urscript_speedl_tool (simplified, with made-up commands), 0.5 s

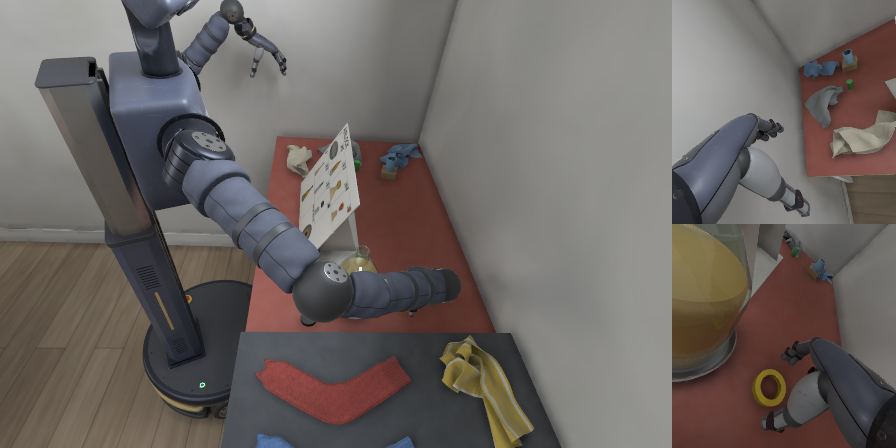R 265 769 545, 0 100 0, 5 0 100, 83, tips 15 -2 125, 24 95 126, 6 96 125, -10 40 66, -21 39 60. L -207 491 1298, 0 100 0, -90 0 -43, 96, tips 15 12 123, 21 -106 124, 4 -106 125, -13 -107 122, -28 -104 102. Base. Camera 1572, 6 69 72, 100 -8 0

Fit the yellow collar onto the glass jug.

right: speedl(in_tool([0.001, -0.001, 0.028, 0.02, 0.00, -0.02]), a=5)
right: rq_move(34)
right: set_thumb([0.000, 0.000, 0.000])
right: set_index([0.000, 0.000, 0.000])
right: set_middle([0.000, 0.000, 0.000])
right: set_ring([0.000, 0.000, 0.000])
right: set_little([0.000, 0.000, 0.000])
left: speedl(in_tool([0.000, 0.000, 0.000, 0.00, 0.00, 0.00]), a=5)
left: rq_move(0)
left: set_thumb([0.000, 0.000, 0.000])
left: set_index([0.000, 0.000, 0.000])
left: set_middle([0.000, 0.000, 0.000])
left: set_ring([0.000, 0.000, 0.000])
left: set_little([0.000, 0.000, 0.000])
set_base([0.000, 0.000, 0.000])
